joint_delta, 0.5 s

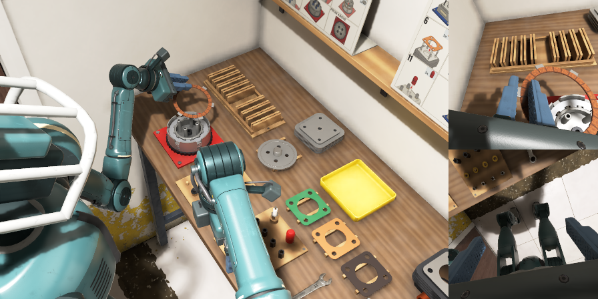R joints 112 25 -81 109 -65 100 -93, 349 -49 288, 0 0 -100, 0 -100 0, 110. L joints 20 11 51 118 22 -90 130, 436 545 144, 79 26 -55, 9 -94 -33, 15. Torso joints 401. Base. Camera 214 -482 1047, 21 63 -75, 95 -32 0

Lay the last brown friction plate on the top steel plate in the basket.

R499500499501499499500500 L460372612541600527545485 T501 B500500500
